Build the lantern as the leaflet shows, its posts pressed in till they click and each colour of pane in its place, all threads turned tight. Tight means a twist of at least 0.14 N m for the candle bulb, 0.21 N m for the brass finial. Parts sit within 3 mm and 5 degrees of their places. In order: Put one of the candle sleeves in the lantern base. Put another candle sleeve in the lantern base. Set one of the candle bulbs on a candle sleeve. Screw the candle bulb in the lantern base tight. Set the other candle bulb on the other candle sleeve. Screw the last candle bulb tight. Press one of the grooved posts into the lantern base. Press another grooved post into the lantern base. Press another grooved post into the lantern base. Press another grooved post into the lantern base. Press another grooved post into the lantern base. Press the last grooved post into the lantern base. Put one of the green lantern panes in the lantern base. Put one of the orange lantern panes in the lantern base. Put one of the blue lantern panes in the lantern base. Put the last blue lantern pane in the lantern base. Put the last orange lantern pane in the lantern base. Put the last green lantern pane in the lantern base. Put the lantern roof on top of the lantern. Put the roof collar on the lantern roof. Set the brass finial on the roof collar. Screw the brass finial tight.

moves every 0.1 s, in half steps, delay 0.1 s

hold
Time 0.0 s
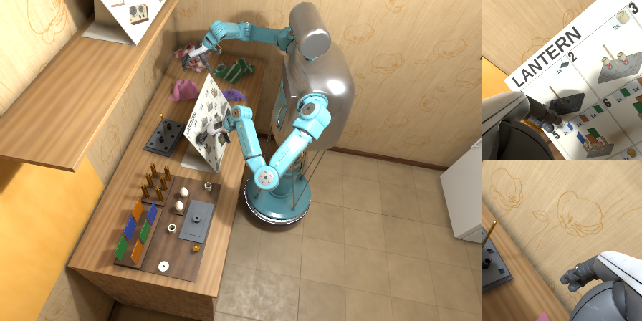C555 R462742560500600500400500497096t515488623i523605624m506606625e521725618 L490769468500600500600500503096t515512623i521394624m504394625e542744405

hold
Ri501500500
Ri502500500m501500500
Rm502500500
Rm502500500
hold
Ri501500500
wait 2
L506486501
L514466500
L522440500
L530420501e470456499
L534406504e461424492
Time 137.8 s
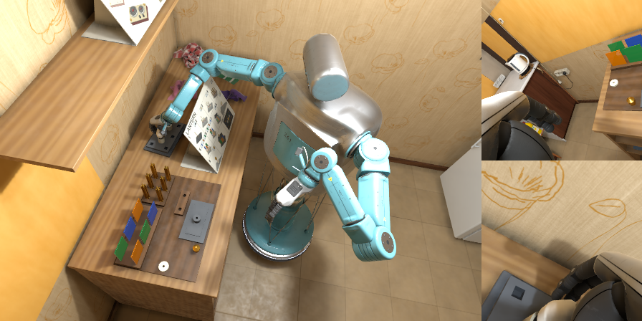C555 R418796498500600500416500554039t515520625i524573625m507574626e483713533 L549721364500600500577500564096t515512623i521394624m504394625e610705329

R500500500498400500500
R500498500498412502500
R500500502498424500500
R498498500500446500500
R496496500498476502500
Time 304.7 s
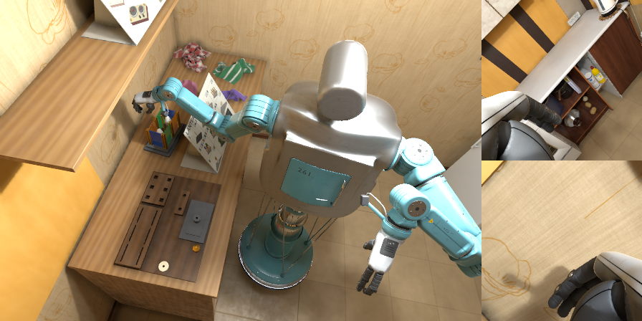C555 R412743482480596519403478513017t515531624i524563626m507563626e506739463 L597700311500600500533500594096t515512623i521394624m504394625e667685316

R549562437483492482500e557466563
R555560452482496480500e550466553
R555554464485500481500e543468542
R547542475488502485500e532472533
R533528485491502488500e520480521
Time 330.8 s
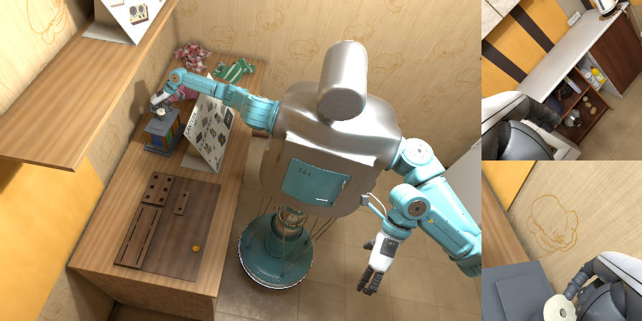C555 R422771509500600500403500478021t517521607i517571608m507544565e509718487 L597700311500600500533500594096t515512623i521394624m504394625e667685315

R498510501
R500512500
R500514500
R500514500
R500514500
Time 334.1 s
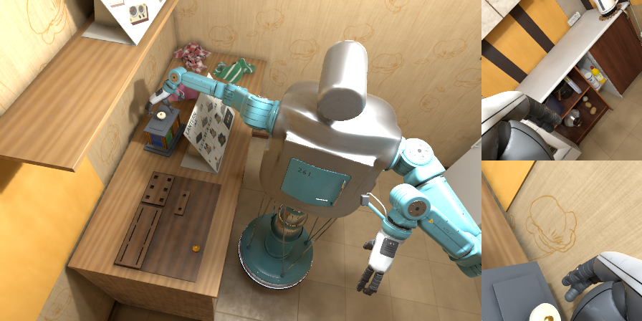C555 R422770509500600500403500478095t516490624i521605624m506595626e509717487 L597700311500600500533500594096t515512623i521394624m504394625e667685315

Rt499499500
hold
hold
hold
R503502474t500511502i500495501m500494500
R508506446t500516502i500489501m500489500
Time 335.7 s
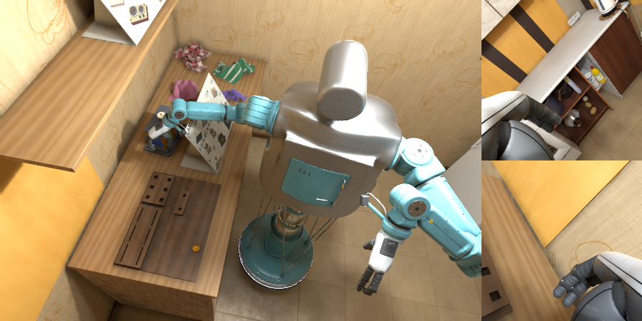C555 R428775460500600500403500476051t515513625i524579626m506579625e522733476 L597700311500600500533500594096t515512623i521394624m504394625e667685315

R525512394499478498500t500503500i500498500m500498500
R529512395499476498500t500501500i500501500m500501500
R532512396498476501500
R534512395498476501500i500501500
R538510396500476500500e490502494
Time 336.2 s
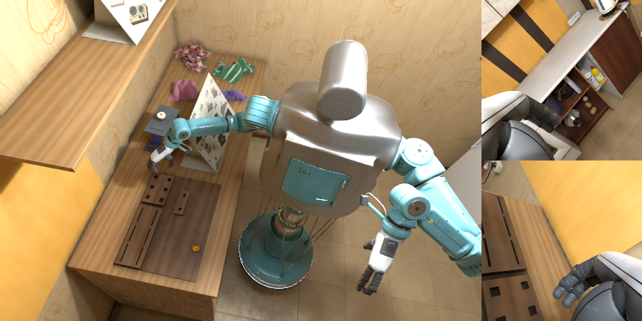C555 R434777435500600501408500460047t515516625i524578625m506578625e523738470 L597700311500600500533500594096t515512623i521394624m504394625e667685315

R541510398500476500500e477488515
R546512402499476498500e479494506
R550514403498476499500e487510483
R552512401498476499500
R554512402500476500500
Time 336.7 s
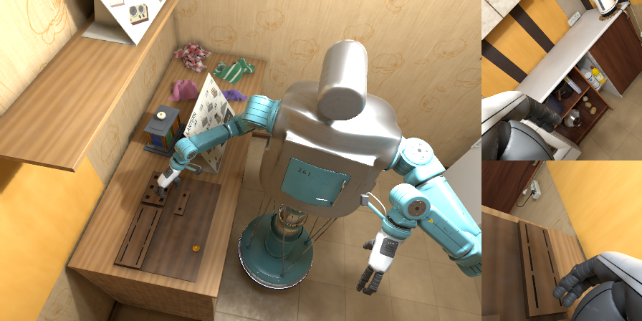C555 R445780408500600501419500441048t515516624i524579625m506579625e519739468 L597700311500600500533500594096t515512623i521394624m504394625e667685316

R555510406500476500500
R556512408500474500500
R556518408499472498500
R556522408499470498500
R554528411498468501500
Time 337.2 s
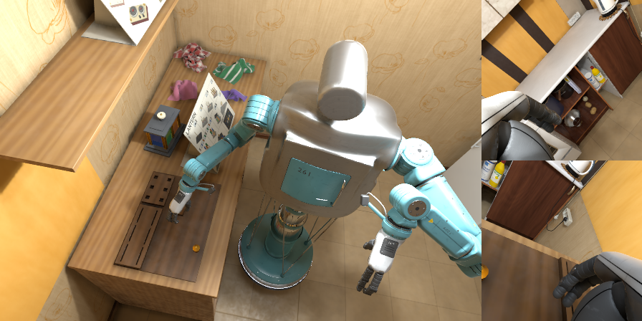C555 R461784381500600501436500423048t515516624i524579625m506579625e517745458 L597700311500600500533500594096t515512623i521394624m504394625e667685316

R552532415498464501500
R545540430500462500500
R535546445499464498500
R523550463498474499500
R513546478498484499500
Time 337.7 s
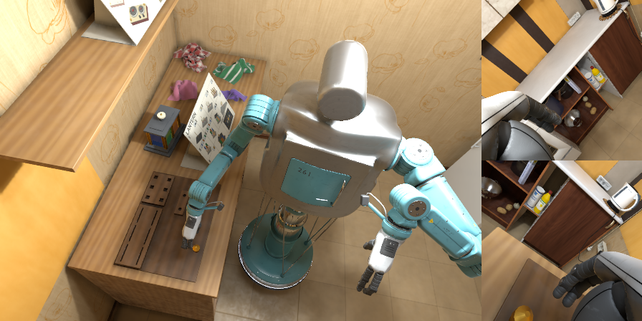C555 R473794361500600501463501407048t515516624i524579625m506579625e511747449 L597700311500600500533500594096t515512623i521394624m504394625e667685315

R506528492
R501510498500498500500
hold
hold
hold
R500514500
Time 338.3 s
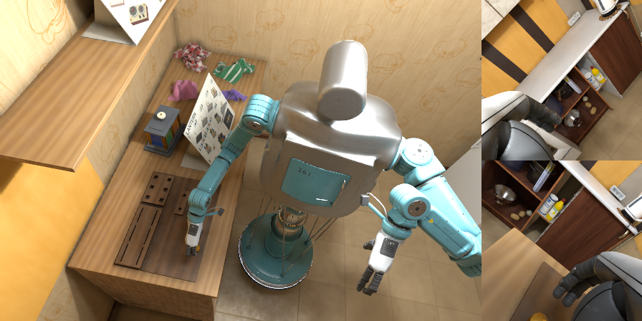C555 R475800358500600500470500405048t515516624i524579625m506579625e510748447 L597700311500600500533500594096t515512623i521394624m504394625e667685316

R499528498
R499532498
R500530500
R501530502
R500526500
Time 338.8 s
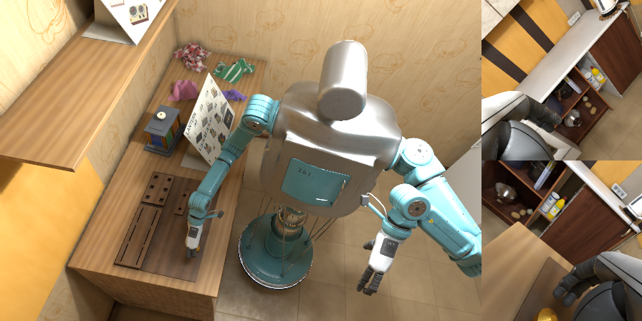C555 R475806358500600500470500405048t515516624i524579625m506579625e510748446 L597700311500600500533500594096t515512623i521394624m504394625e667685316

R500516500
hold
hold
hold
Rt500505500i500495500m500495500
R499498498500498500500
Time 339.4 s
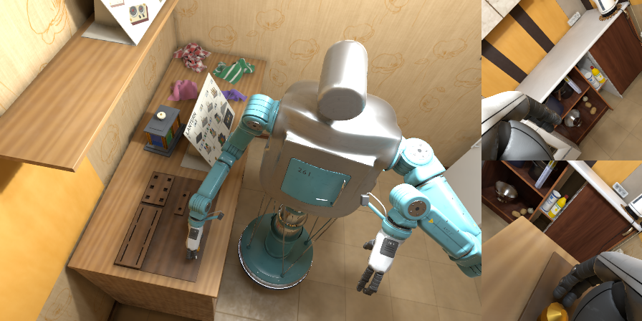C555 R475809358500600500470500405048t515516624i524578625m506579625e511748445 L597700311500600500533500594096t515512623i521394624m504394625e667685316

Rt500505500i500495500
R500498500500500500500t500504500i500495500m500496500
Rt500504500i500495500m500496500
R500500500t500504500i500495500m500496500
Rt500504500i500495500m500496500
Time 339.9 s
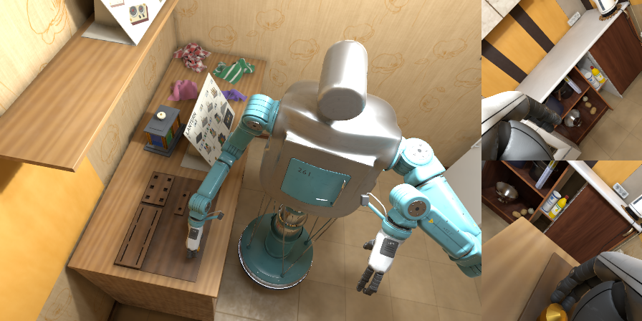C555 R475809358500600500470500404032t515523624i524570625m506571625e510748446 L597700311500600500533500594096t515512623i521394624m504394625e667685316

Rt500504500i500495500m500496500
Rt499500500i500495500m500496500
Rt500499500i500499500m500496500
Rm500496501
Rm500495501
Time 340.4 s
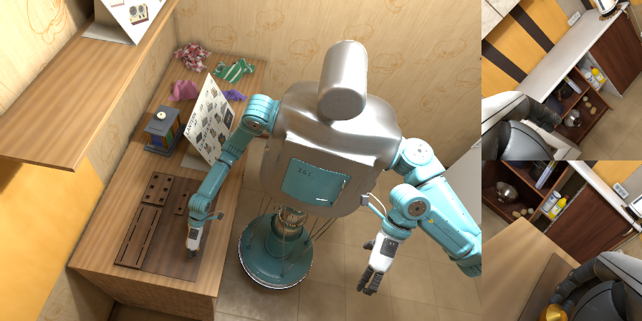C555 R475809358500600500470500404027t515524625i524565626m506565625e510748445 L597700311500600500533500594096t515512623i521394624m504394625e667685316

Rt500505499i500497499m500499499
Rt500510498i499495499m500498498
Rt501514497i499494498m500497497
R500496500t501512497m500496498
R501478502i499494498m500495498
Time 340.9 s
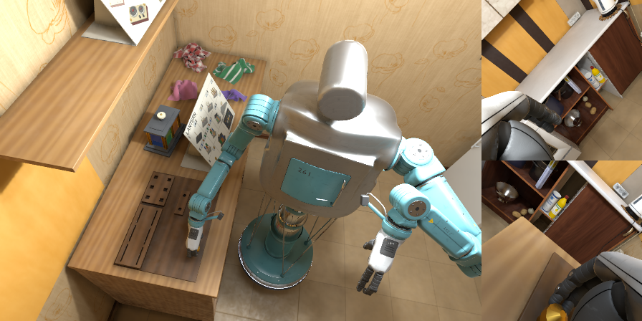C555 R475809358500600500470500404024t515526624i524564625m506564625e510748445 L597700311500600500533500594096t515512623i521394624m504394625e667685316

R498456507e503496512
R490436525
R483422546t501512497
R477422566t501513497i499492498m500494498
R472432580t501515496
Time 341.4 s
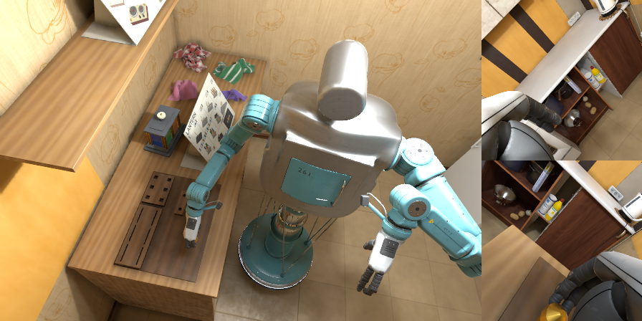C555 R473795365500600500470500404023t515526624i524564625m506564625e509746451 L597700311500600500533500594096t515512623i521394624m504394625e667685316

R470442589i499491498m500493497
R469448591500500500500
R468452594t502515496
R466454596e504444569
R464458597500502500500
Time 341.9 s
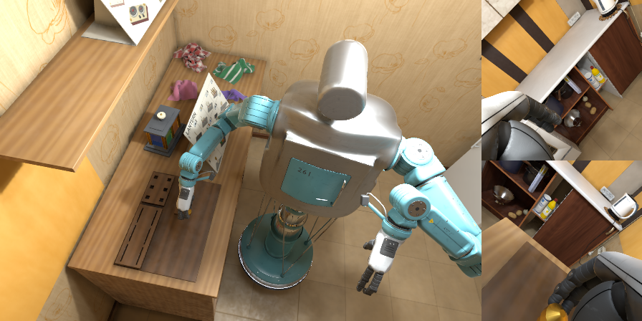C555 R465780388500600500471500404023t515526624i524564625m507564625e506733472 L597700311500600500533500594096t515512623i521394624m504394625e667685316

R464460597500504500500
R465462599500506500500e526450549
R465464599502510499500e543478530
R465466599502512499500e552506509
R467468598502514499500e549516499
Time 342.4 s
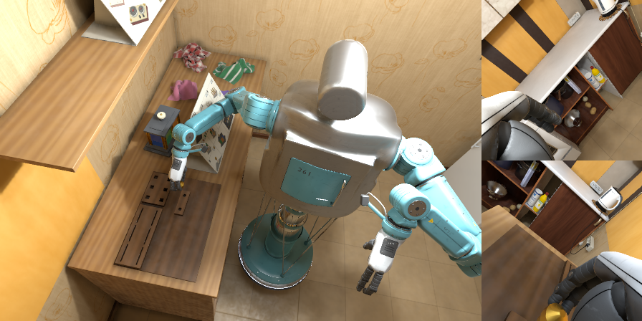C555 R455770414500600500465500406023t515526624i524564625m507564625e513721485 L597700311500600500533500594096t515512623i521394624m504394625e667685316

R467468600500516500500e537508500
R466470603500516500500e527506499
R464472603502516499500e514504498
R465474601502516499500e504492505
R465474601502516499500e497494505
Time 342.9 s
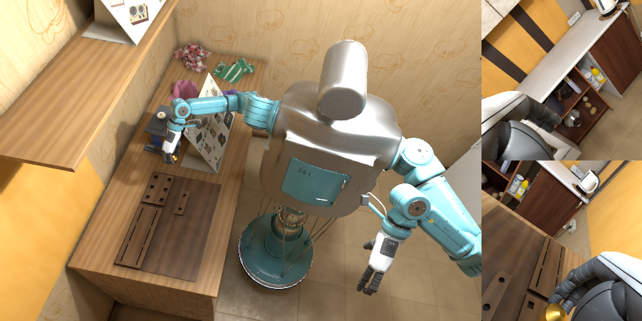C555 R446762440500600499453499412023t515526624i524564625m507564625e522723485 L597699311500600500533500594096t515512623i521394624m504394625e667685316

R464476603502516499500t503515496e490498501
R463478601500516500500
R463478601500516500500
R464480603502516499500
R464482605502516499500e468488503
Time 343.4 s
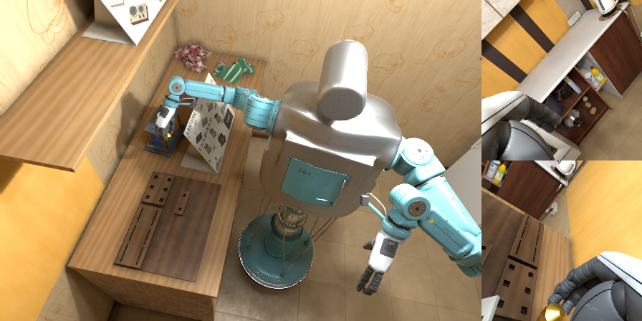C555 R437756467500600499441499419023t515526624i524564625m507564625e519720487 L597700311500600500533500594096t515512623i521394624m504394625e667685316

R464486603502518501500e462492498
R463490601502520501500
R464494603502522499500
R464502605502526499500
R466520596502530499500
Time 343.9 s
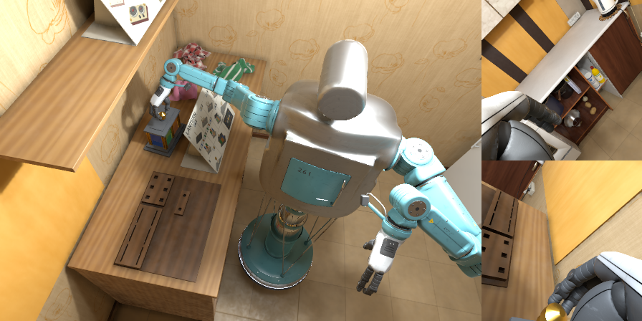C555 R428753494500600499428499431023t516526624i524564625m507564625e509715489 L597700311500600500533500594096t515512623i521394624m504394625e667685316

R471534583502530501500
R480540555502522501500
R489540528502514499500
R496526509
R499510502
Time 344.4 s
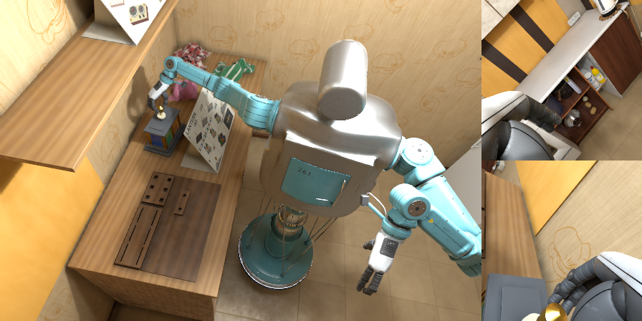C555 R422762509500600499416500446023t516526624i524564625m507564625e500711488 L597700311500600500533500594096t515512623i521394624m504394625e667685316

R501502502502500501500
hold
hold
R498500501498500499500
R498500501495500497500
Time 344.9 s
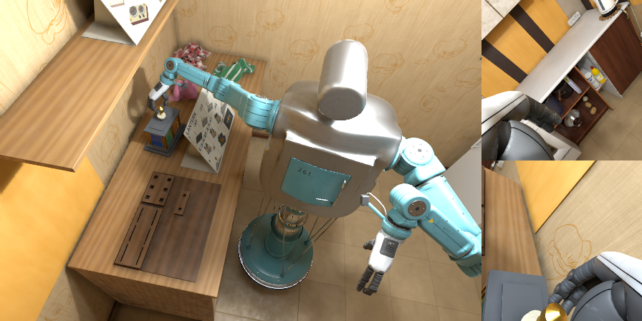C555 R422763509500600500416500446023t516526624i524564625m507564625e500711488 L597700311500600500533500594096t515512623i521394624m504394625e667685316

R498500501495500495500
R498502501495500497500
R498504501
R500506500
R500506500499500498500
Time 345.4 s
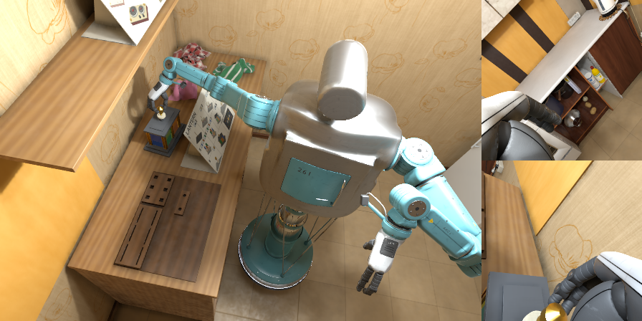C555 R422763509502600496416499446023t516526624i524564625m507564625e497710487 L597700311500600500533500594096t515512623i521394624m504394625e667685316

R500508500
R499510498
R500512500
R502508499
hold
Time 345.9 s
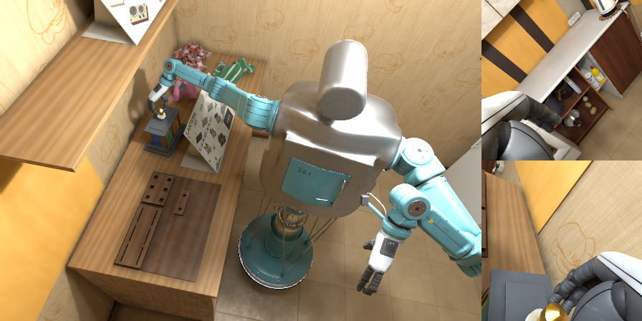C555 R422766509503600495416500446023t516526624i524564625m507564625e496710486 L597700311500600500533500594096t515512623i521394624m504394625e667685316

hold
hold
R502500501500530500500i498490497m499494498
R503500503500564500500
R502502501500590500500e585566491
R502502501500602500500e570568475
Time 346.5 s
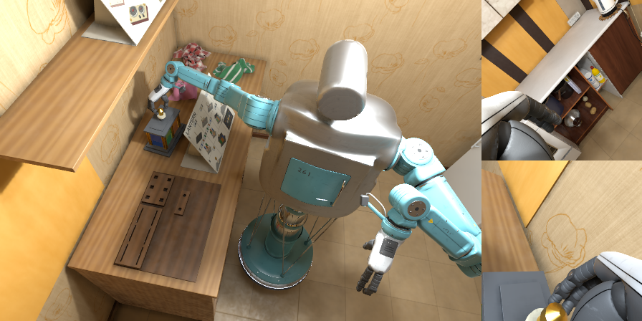C555 R422766509502600495406500465022t515527624i524564626m506564625e503715487 L597700311500600500533500594096t515512623i521394624m504394625e667685316

R502502501500610500500
R502502501500612500500e522556459
R502502501500612500500
R502502501500612500500
R502502499502612499500
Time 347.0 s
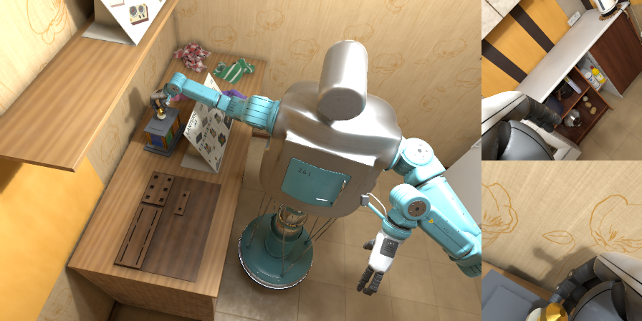C555 R422766509497600495417500556022t515527624i524564626m506564625e512730478 L597700311500600500533500594096t515512623i521394624m504394625e667685315

R502502499502612499500
R502502499501612498500
R500502500499610498500
R500502500499610498500
R502500499501610498500
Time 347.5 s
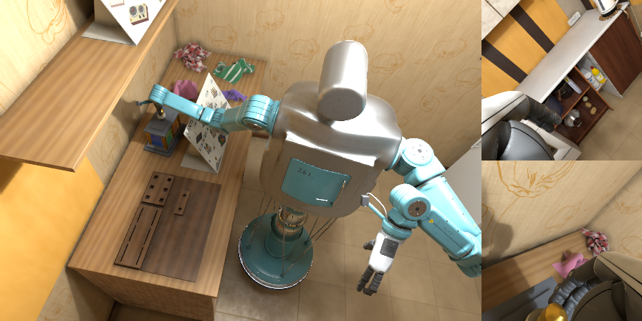C555 R422766509494600500501500600022t515526624i524564625m506563625e494733464 L597700311500600500533500594096t515512623i521394624m504394625e667685315

R500500500501604498500
R499502498499590498500
R501500498499554498500
hold
hold
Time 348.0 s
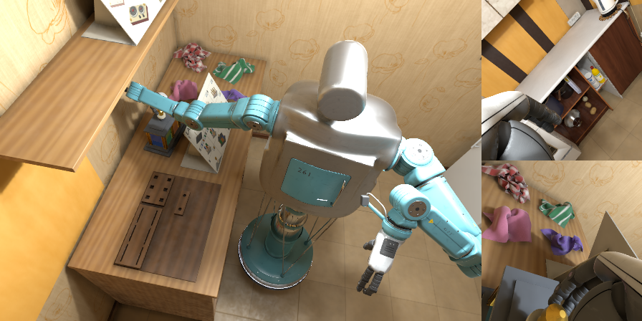C555 R422766509496600504572500569022t514526624i524563625m506563624e472717458 L597700311500600500533500594096t515512623i521394624m504394625e667685316

R500500500500500500500
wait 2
R500502500t501508499i499495499m500498500
Rt501500500i500499500m500499500
Rt500499500i500501500m500501500
R500502500499494498500t500499500i500502500m500502500
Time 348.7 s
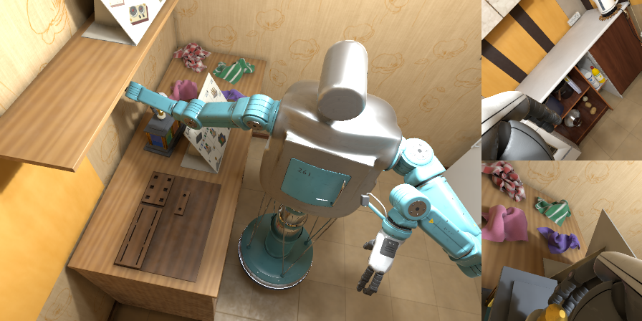C555 R422766509497600504573500568024t515524624i524564626m506564625e471716458 L597700311500600500533500594096t515512623i521394624m504394625e667685315

R499500502496472495500t500498500i500502500m500503500
R499498502494446493500t500498500i500503500m500503500
R499498502495422495500t500497500e568560521
R499500502498406499500t500499500i500504500m500503500
R500500500500400500500t500501500m500503500
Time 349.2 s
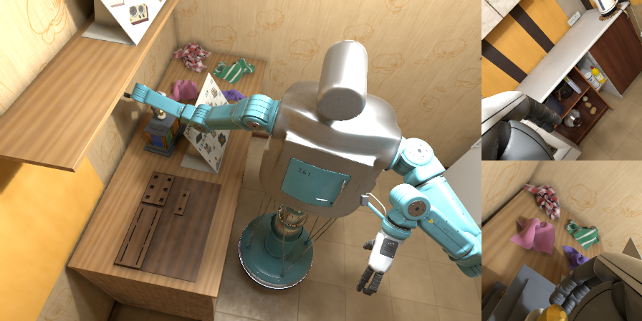C555 R422766509500600500538500592031t515521624i524568626m506567625e479724460 L597700311500600500533500594096t515512623i521394624m504394625e667685316

R500500500500398500500m501503500
R498500501500398500500
R498500501500398500500e583508546
R500498500498400501500
R501498502498400501500
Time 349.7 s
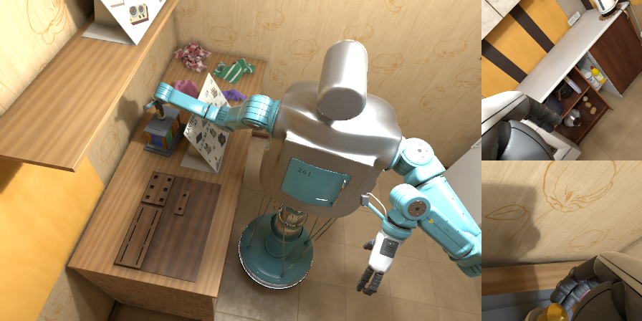C555 R422766509501600501450500586033t515523624i524570626m507571625e502734469 L597700311500600500533500594096t515512623i521394624m504394625e667685316

R498500501499400502500
R498500501499400502500
R500498500497398503500
R501498502496398501500
R499498502498400501500e462452529
